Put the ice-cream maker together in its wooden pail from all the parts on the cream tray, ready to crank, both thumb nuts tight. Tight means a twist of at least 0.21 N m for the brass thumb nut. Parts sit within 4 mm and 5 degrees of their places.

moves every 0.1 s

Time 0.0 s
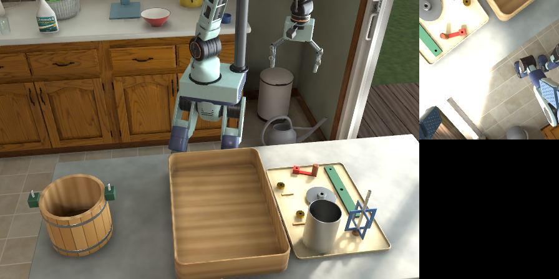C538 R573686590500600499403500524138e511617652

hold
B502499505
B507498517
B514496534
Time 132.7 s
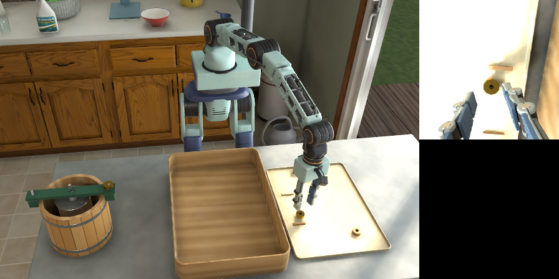C538 R576757494500600499412499453042e542663572

R499510500
R499504500
R500501500
hold
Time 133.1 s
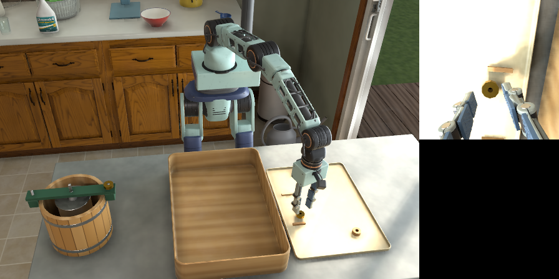C538 R575761494500600499412499453042e542664572

hold
R499506500
R498513500
R498518500
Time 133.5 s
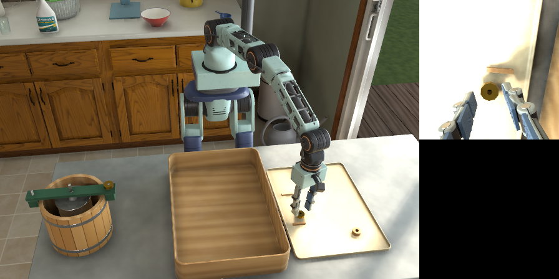C538 R575765494500600499412499453042e542666571

R499519500
R500515500
R500509500
hold
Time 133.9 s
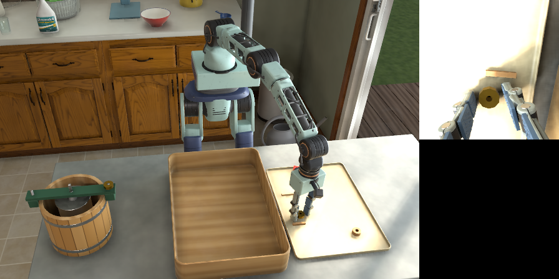C538 R575770494500600499412499453042e542670571

hold
hold
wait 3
R500500499
hold
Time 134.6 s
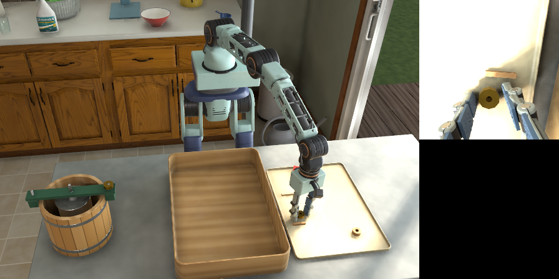C538 R575770494500600499412499453042e542670571

hold
hold
R500500500500500500460
R500500500500500500460
R500500500500500500460
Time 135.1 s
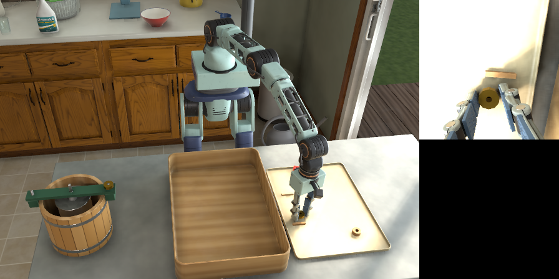C538 R575770494500600499412499453028e542671571

hold
hold
hold
R500496500
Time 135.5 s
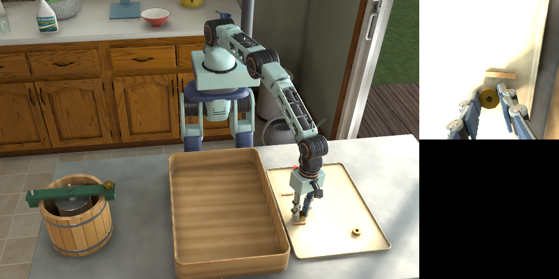C538 R574770494500600499412499453027e542671571

R499488500
R496476500500496500500
R490463500500490500500
R482455499500483500500
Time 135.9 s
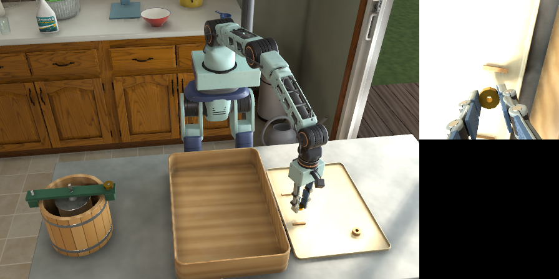C538 R572758494500600498417499444027e540661571

R474455498501478500500
R468461497501475500500
R461466496501474500500
R456472497501474501500
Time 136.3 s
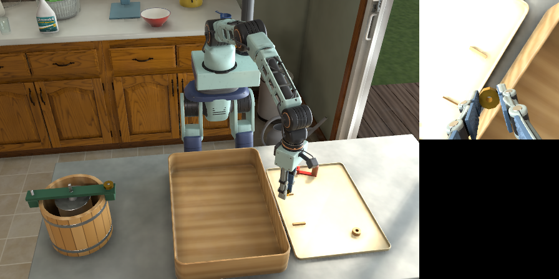C538 R556741493500600499444499417027e530646573

R453477497500474501500
R452480496500473500500
R451481496500473500500
R451481496500474500500
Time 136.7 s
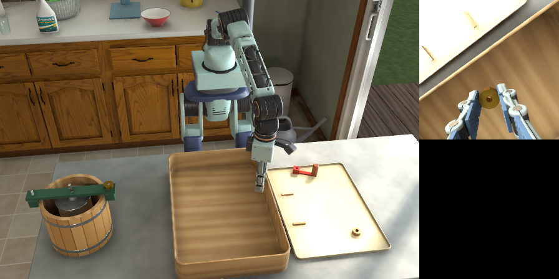C538 R535732491500600499482499402027e517638574

R452480496500474500500
R451480496500474501500
R451480496500473501500
R452481496501473500500
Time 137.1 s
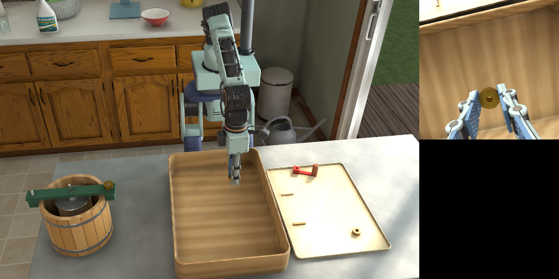C538 R513723490500600499522499402027e504634576

R452481496501474500500
R451481495500474500500
R451480496499473501500
R451480496500473501500
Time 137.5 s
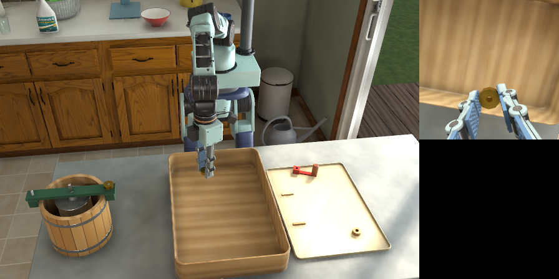C538 R491715489500600499559499419027e493635576

R452480496500474500500
R455483496500476500500
R462485497500479500500
R471489498500483501500
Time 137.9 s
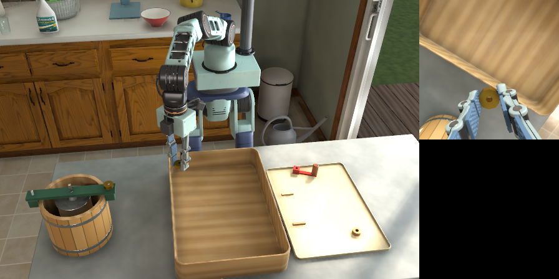C538 R473707487500600499582499443027e485641575

R481493498500489501500
R490496499500494501500
hold
R500499500500500500500
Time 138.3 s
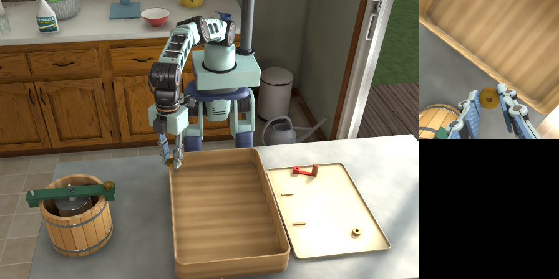C538 R469706487499600500587500450027e484644574

hold
hold
B500499500
B500497500
B500494500
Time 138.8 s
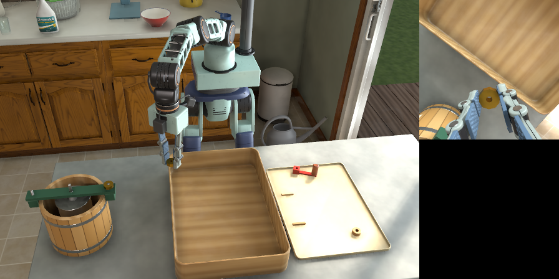C538 R468706487500600499587500450027e484645574

B500491500
B500487500
B500484500
B500482500
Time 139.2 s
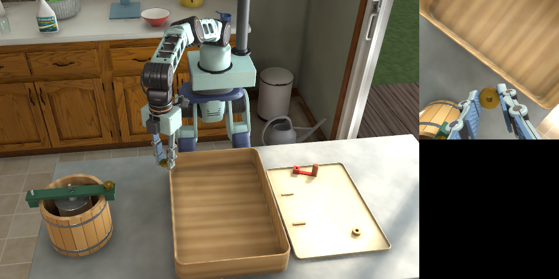C538 R464706486500600499587500450027e478645573

B500479500
B499476500
B499474499
R500500500 B500471499
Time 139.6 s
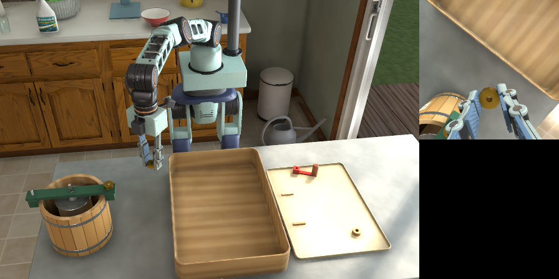C538 R453706485500600499586500450027e468645572

B500470500
B500468500
B500466500
B499465500
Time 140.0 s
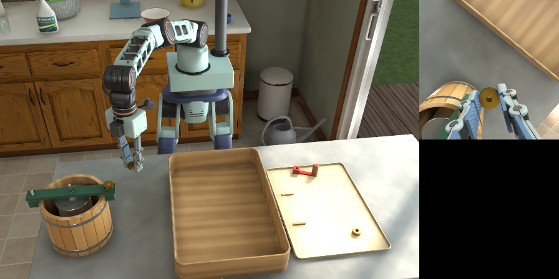C538 R439706483500600499586500450027e454645570

B499463500
B500463499
B500462499
B499462500
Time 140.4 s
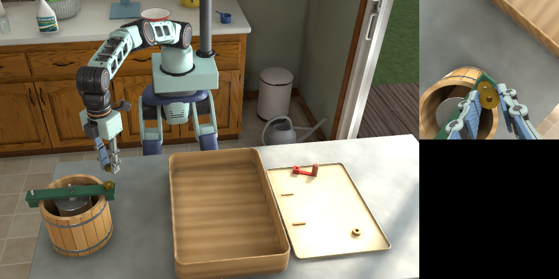C538 R422706481500600499586500450027e438645567

B499461500
B500461500
B500462500
B500463499
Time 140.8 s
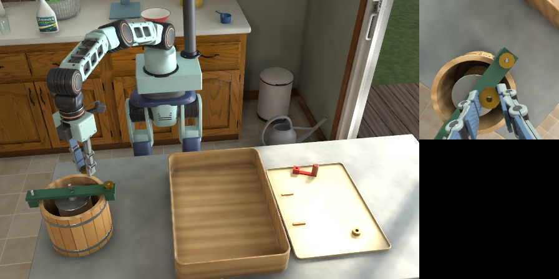C538 R405706479500600500586500450027e420645565

B499463499
B499465500
B500466500
B500467500
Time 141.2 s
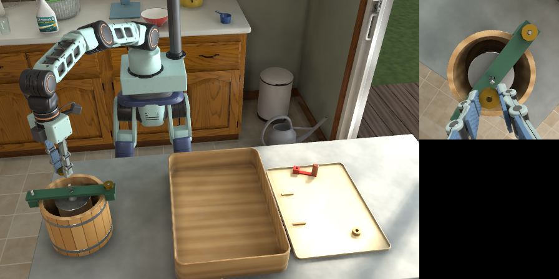C538 R391706477500600499586500449027e405645563

B500469500
B500472500
B500474499
B499477499
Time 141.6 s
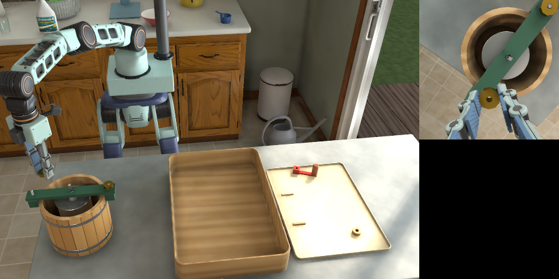C538 R378706475500600499586500449027e392645562

B499479500
B500482500
B500485500
B500487500
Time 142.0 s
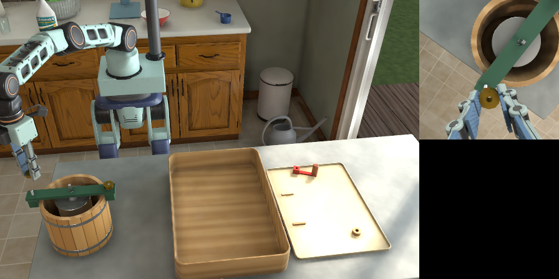C538 R368706474500600499586500449027e384645561

B500490500
B500494500
B500497500
hold
